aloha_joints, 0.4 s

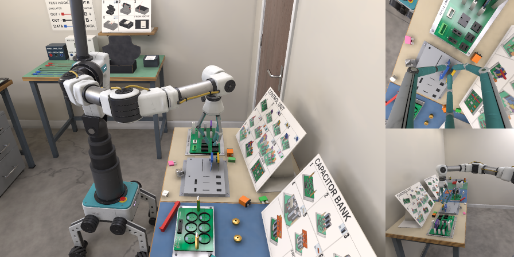R joints 104 44 -96 80 -83 92 -149, 613 -213 115, -1 0 -100, 100 7 -1, 22, tips 0 -17 199, 15 9 199, -15 9 199. Torso joints 286. Base. Camera 651 -1263 799, -10 86 -51, 99 10 -2
[1.823, 0.764, -1.682, 1.392, -1.451, 1.600, -2.593, 0.12, 0.000, -0.017, 0.199, 0.015, 0.009, 0.199, -0.015, 0.009, 0.199, 0.286, 0.000, 0.000, 0.000]

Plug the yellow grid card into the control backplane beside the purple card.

[1.788, 0.744, -1.687, 1.249, -1.478, 1.573, -2.702, 0.14, 0.000, -0.019, 0.200, 0.016, 0.010, 0.200, -0.016, 0.010, 0.200, 0.286, 0.000, 0.000, 0.000]
